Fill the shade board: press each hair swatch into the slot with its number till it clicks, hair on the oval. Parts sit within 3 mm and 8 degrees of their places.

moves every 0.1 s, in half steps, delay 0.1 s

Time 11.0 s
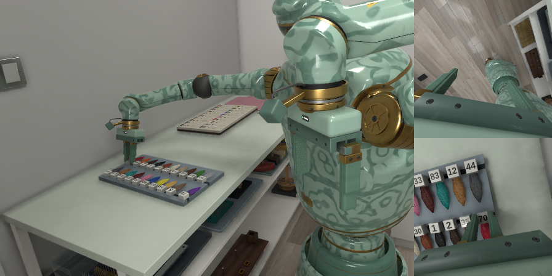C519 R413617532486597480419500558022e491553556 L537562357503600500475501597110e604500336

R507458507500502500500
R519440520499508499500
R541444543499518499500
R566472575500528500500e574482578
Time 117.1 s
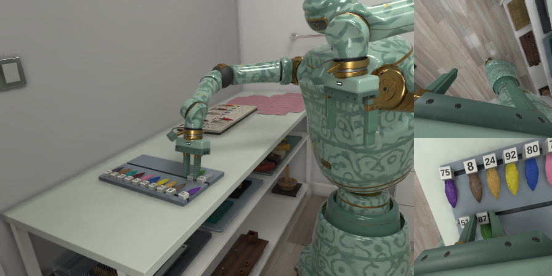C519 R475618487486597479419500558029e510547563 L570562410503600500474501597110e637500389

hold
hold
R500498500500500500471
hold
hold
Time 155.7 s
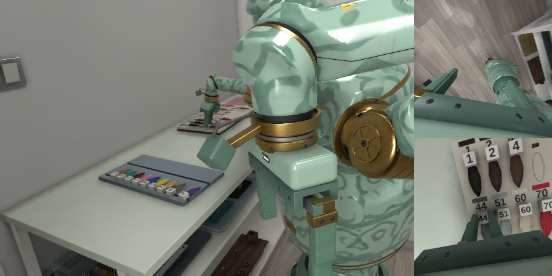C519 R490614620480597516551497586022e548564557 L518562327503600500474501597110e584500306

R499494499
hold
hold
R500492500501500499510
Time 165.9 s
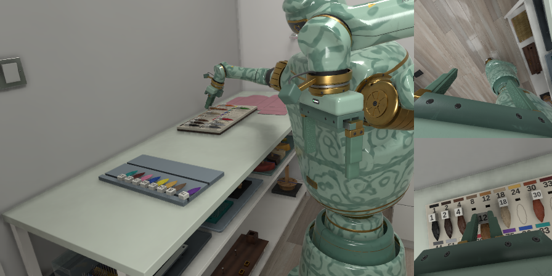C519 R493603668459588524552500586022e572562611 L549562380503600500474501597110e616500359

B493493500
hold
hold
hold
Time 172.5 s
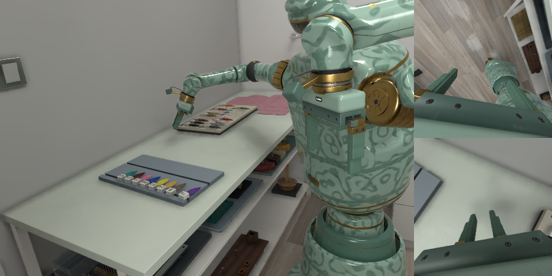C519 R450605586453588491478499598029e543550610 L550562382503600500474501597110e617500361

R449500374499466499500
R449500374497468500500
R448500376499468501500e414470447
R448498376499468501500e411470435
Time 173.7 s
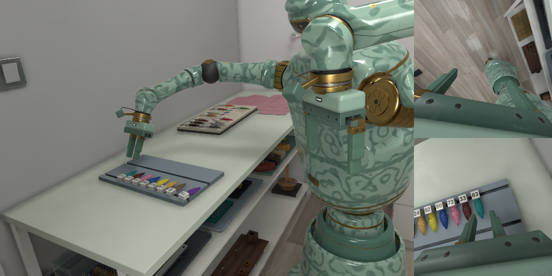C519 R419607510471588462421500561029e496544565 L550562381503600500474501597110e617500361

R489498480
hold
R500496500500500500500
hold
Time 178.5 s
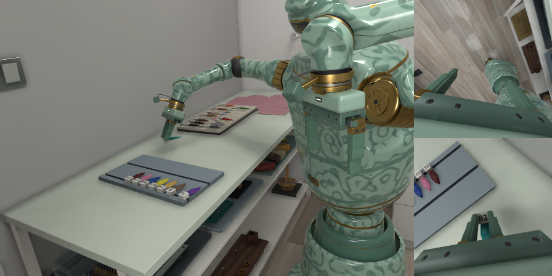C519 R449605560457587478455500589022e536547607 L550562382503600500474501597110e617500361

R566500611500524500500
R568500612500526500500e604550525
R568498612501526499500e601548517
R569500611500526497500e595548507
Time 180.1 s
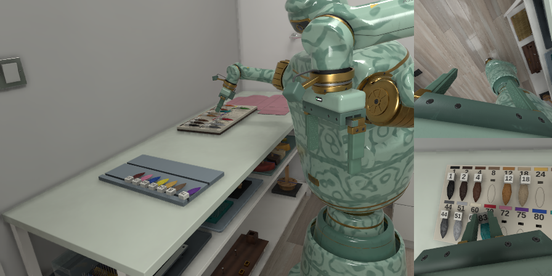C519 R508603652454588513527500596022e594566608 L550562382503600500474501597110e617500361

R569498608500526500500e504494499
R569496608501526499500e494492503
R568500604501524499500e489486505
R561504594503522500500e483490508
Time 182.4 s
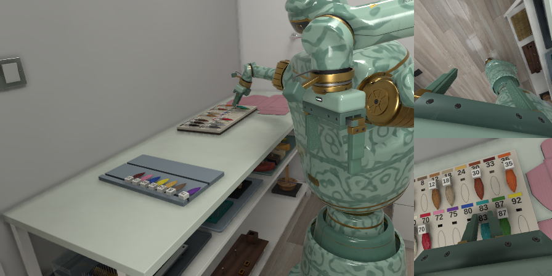C519 R529608685460588526552499585022e590565609 L550562382503600500474501597110e617500361

R499514501501500499500
R500512500
R500514500
R501518499
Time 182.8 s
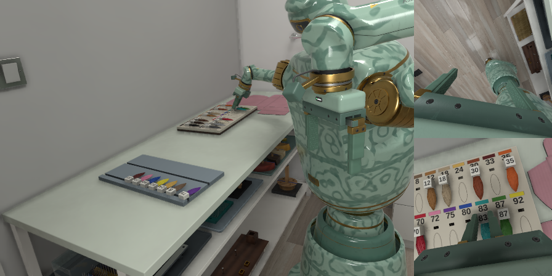C519 R529611685460588527552498585022e590566609 L550562382503600500474501597110e617500361

R501526501
R501540501
R501550501
R501552501
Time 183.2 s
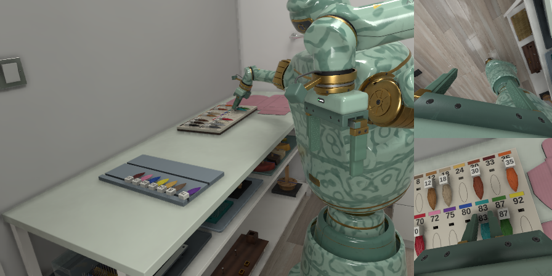C519 R529611685458586529552497585022e590567609 L551563380503600500474500597110e617500361

hold
hold
R501544501
R501532501
R501518501e491498503
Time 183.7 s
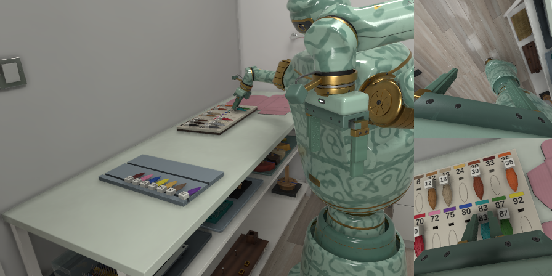C519 R529611685458586529552497585022e591567609 L550563381503600500474501597110e617500361

R500502500e493494504
R500490500e496492504
R500482500
R500484500
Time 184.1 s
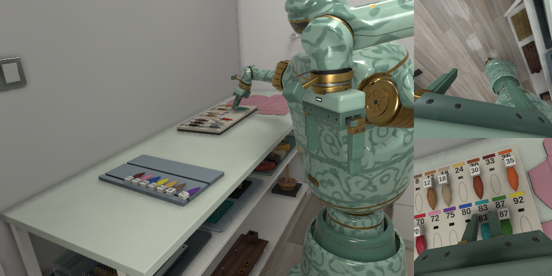C519 R529610685460588526552498585022e590565609 L550562382503600500474501597110e617500361

hold
hold
hold
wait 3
R503504500
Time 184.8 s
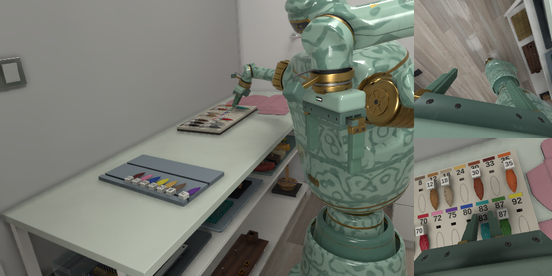C519 R529609685460588526552498585022e590565609 L550562382503600500474501597110e617500361

R503508500
R503510500
R501510501
R501512501
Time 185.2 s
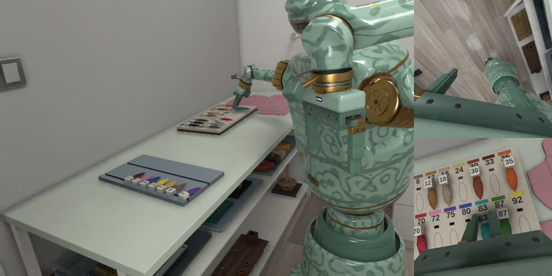C519 R529611685460588526552498585022e590566609 L550562382503600500474501597110e617500361

R500514500
R500518500
R500522500
R500528500501500501500
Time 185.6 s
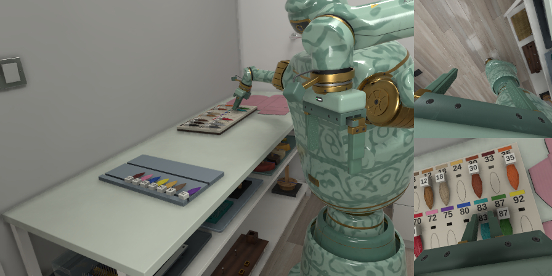C519 R529613685461588526552497585022e589566609 L550562381503600500474501597110e617500361

R500536500
R501534501
hold
hold
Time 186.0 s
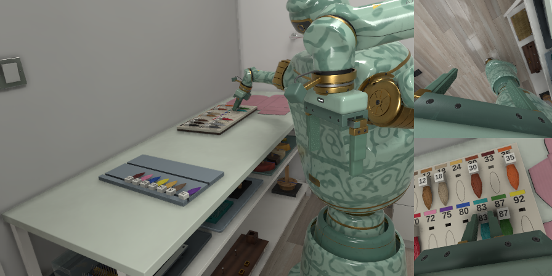C519 R529613685460587528552497585022e589567609 L550563381503600500474501597110e617500361

hold
R500524500
R501514499
R501504499
R501496499
R501494499
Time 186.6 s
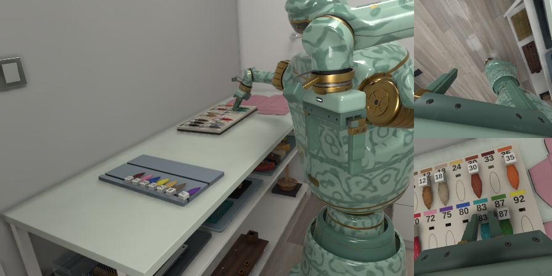C519 R529613685460588527552497585022e590566609 L550562382503600500474501597110e617500361

hold
hold
R501492499500500500510
R501492499500500500507
hold
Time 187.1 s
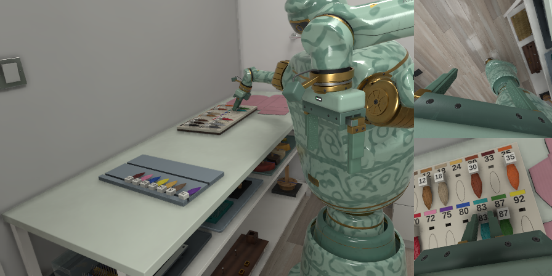C519 R529613685460588527552497585032e590566609 L550562382503600500474501597110e617500361

hold
R500494500
R500480500
R493464490500498500500e504490502
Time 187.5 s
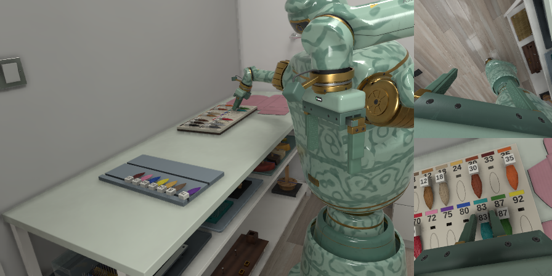C519 R530612685460588527552497585029e590565609 L550562382503600500474501597110e617500361

R481450471500492500500e510490499
R463456444499486501500
R443480416500480500500
R428498398500474500500
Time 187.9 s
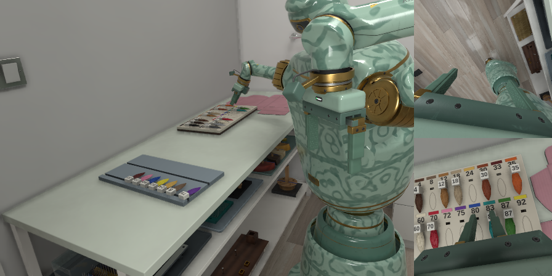C519 R524603677458588524546497589029e594564608 L550562382503600500474501597110e617500361

R425504392500472500500e503512497
R426504391499472501500e494512500
R426502391499472501500e489508503
R425502389497472500500e481504507
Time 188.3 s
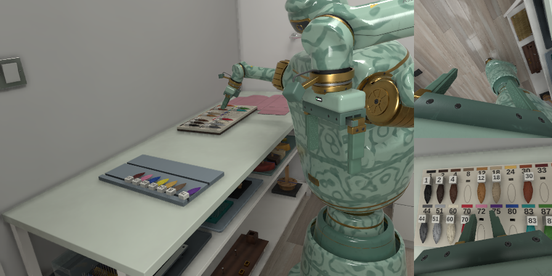C519 R508604654454588516528497596029e594565608 L550562382503600500474501597110e617500361

R428502389497472500500e473502509
R429502388499472501500e469504508
R429502388500472500500e463500510
R431500389500474500500e452494513
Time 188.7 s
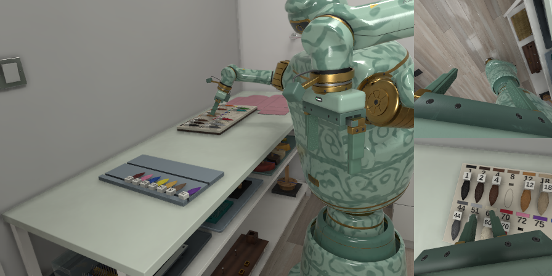C519 R493604631452588506509498600029e587566610 L550562382503600500474501597110e617500361

R432500388499474501500e446492513
R435500388497472500500e439494511
R436500387497472500500
R436500387499474501500
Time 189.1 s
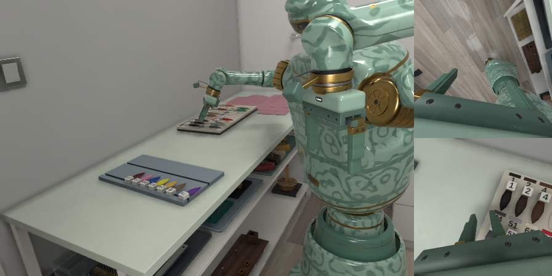C519 R478605608452588496489498599029e574564613 L550562382503600500474501597110e617500361

R438500388500474500500
R438500385500472500500
R439500387499474501500
R439500387499474501500
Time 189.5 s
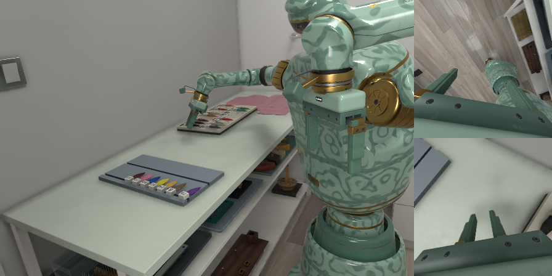C519 R465605583454588487470498595029e556556613 L550562382503600500474501597110e617500361

R441500385500474500500
R442500387500474500500
R444500385499474501500e396452461
R445500384499474501500e398452448
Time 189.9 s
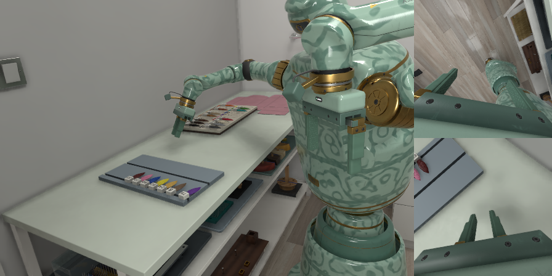C519 R452606559458588478453499588029e534547607 L550562382503600500474501597110e617500361

R444498385499474501500
R445500384499474501500
R445500384499474501500
R445498381499474501500
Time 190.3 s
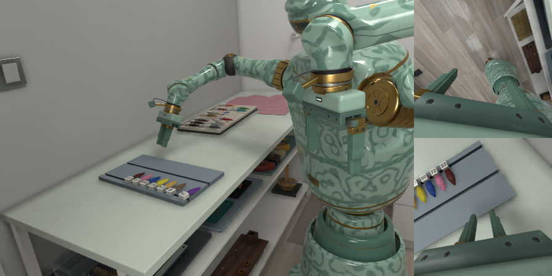C519 R441607535463588470437499577029e515540592 L550562382503600500474501597110e617500361

R445498381499474501500
R448498387499474501500
R453498396499476501500
R461498416499482501500
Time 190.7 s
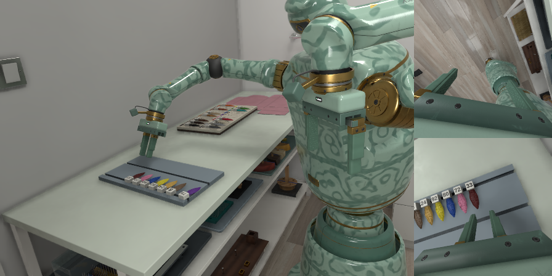C519 R430607510470588463423500564029e500540573 L550562381503600500474501597110e617500361

R473498443499488501500
R485498470499494501500
R495498489
hold
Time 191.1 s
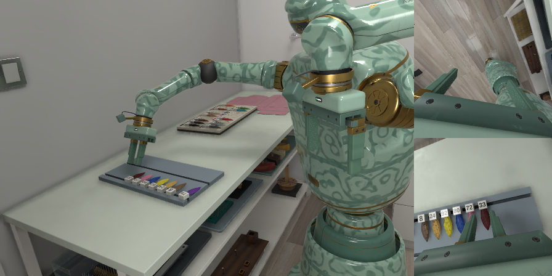C519 R425607500472588461419500558029e496542565 L550562381503600500474501597110e617500361

hold
hold
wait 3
R493504493
R486510483500498500500
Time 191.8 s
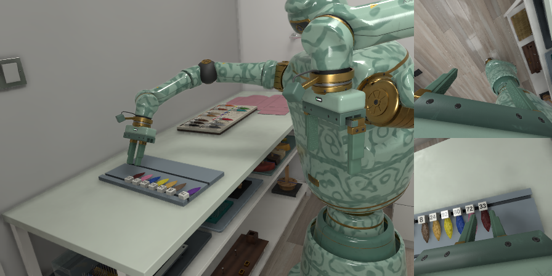C519 R425607500472588461419500558029e495542564 L550562382503600500474501597110e617500361

R478522471
R477530467
R485532478501500501500
R493530493
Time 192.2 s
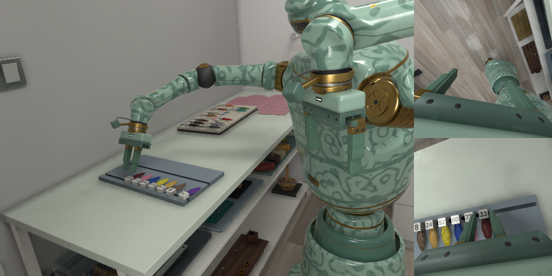C519 R421612494473588461418500557029e492546556 L550562381503600500474501597110e617500361

R499526501
R500520500
R503512500
hold
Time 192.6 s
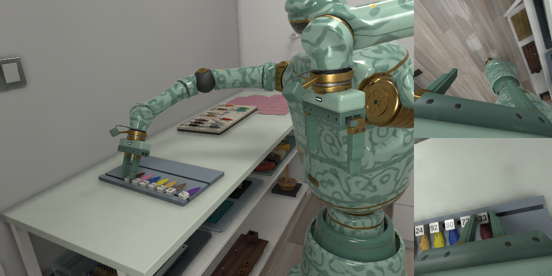C519 R420618493472588461418500557029e492549555 L550562382503600500474501597110e617500361

R501498501
hold
R500498500500500500471
hold
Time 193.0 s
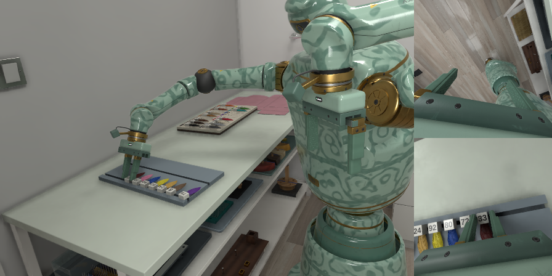C519 R420618493472588461418500557026e492549555 L550562382503600500474501597110e617500361

hold
hold
R500496500
R500486500e500486497
R503470503
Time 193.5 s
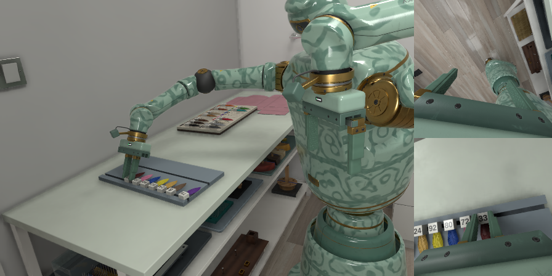C519 R420617493472588461418500557022e492548555 L550562382503600500474501597110e617500361

R508448514500504500500
R515436533500508500500
R527454569500516500500
R538480601501526499500
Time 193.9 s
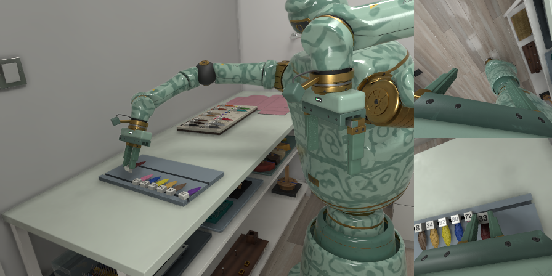C519 R423606501469588463422499562022e496540564 L550562381503600500474501597110e617500361

R546496619500530497500
R549498622499530499500
R548500620499530499500
R548498620501532499500
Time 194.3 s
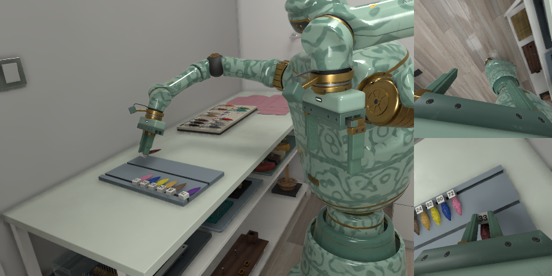C519 R433605526462587470437500578022e509538586 L550562382503600500474501597110e617500361

R548498620501532499500
R548498620501530499500
R548500623499530499500
R548500623499532499500
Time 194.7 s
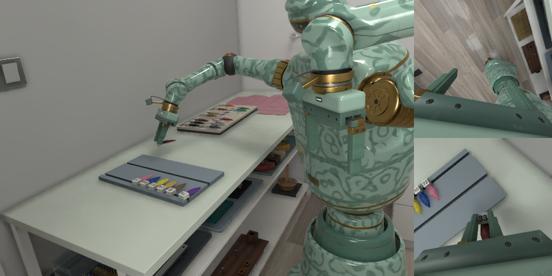C519 R442605551457588479456500590022e526542601 L550562382503600500474501597110e617500361

R548498623501532499500
R546496621501530499500
R548498623501530499500
R548498623500532500500
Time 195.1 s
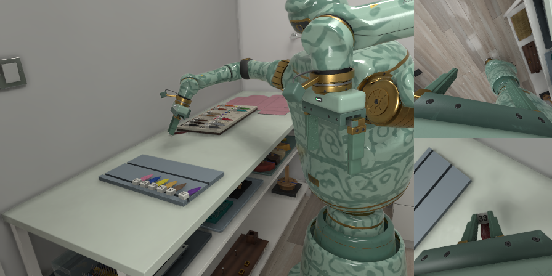C519 R453604576453588489477500597022e545551611 L550562382503600500474501597110e617500361

R548498623500532500500
R548498623501532499500e573538510
R548498623501532499500
R548498623501532499500
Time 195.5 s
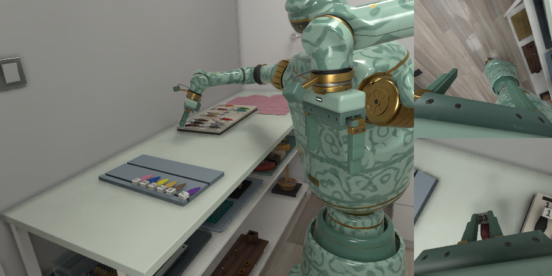C519 R462603601452588500500501600022e560559613 L550562382503600500474501597110e617500361

R551498626501532499500
R551498626500532500500e545518498
R549498624500530500500e534514498
R548498623501530499500e526510498
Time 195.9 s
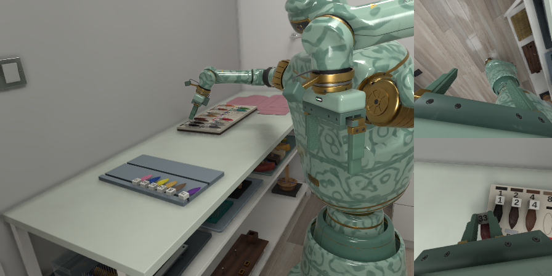C519 R473603627453588510523501597022e570562613 L550562382503600500474501597110e617500361

R549496624501532499500e520506498
R551496623500532500500
R547496613500530500500
R541496601503526500500
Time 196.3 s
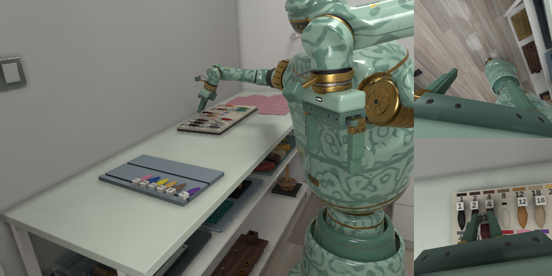C519 R483602652457588520543501590022e573563613 L550562382503600500474501597110e617500361

R531496576503520500500
R520498547501512499500e494500500
R509498524
hold
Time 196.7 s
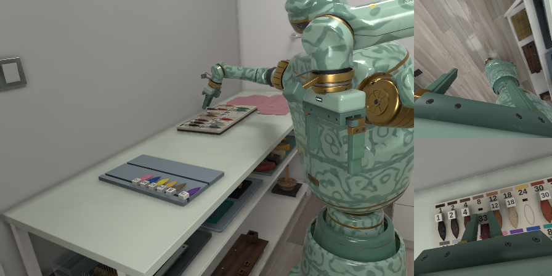C519 R488602663459588524552500586022e572562613 L550562382503600500474501597110e617500361

hold
hold
B498499500
B494495500
B487489500
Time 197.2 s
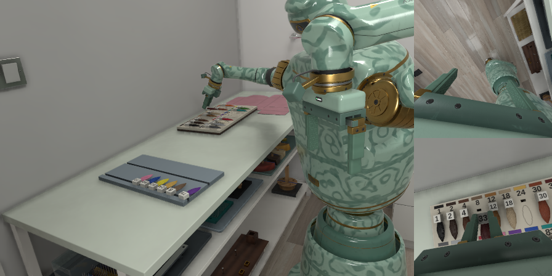C519 R488602664459588525552500586022e573562614 L550562382503600500474501597110e618500362

B480482500
B475477501
B470473501
B467471501
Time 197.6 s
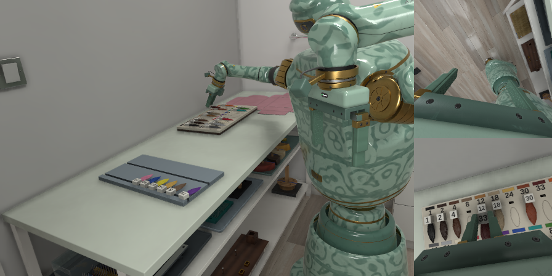C519 R495602674459588525552500586022e580562625 L557562392503600500474501597110e625500373

B464469500
B464468500
B465469500
B467471501
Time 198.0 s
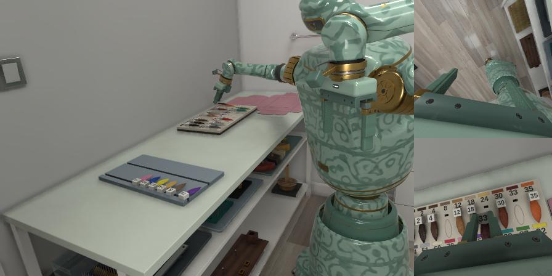C519 R506602690459588525552500586022e591562642 L569562408503600500474501597110e637500390

B470474501
B475478500
B481483500
B488489500
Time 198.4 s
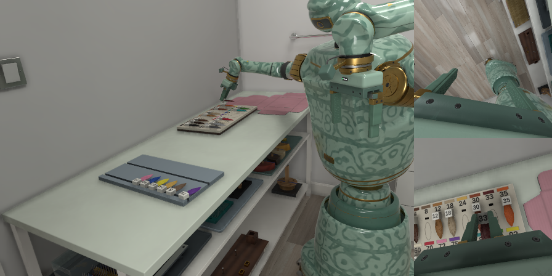C519 R515602703459588524551500586022e599562654 L578562422503600500474501597110e645500402

B495495500
hold
hold
hold
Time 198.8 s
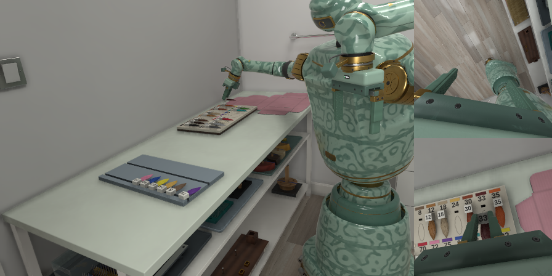C519 R516602705459588524551500586022e600562655 L579562424503600500474501597110e646500403

hold
hold
hold
R493504504
R483510511
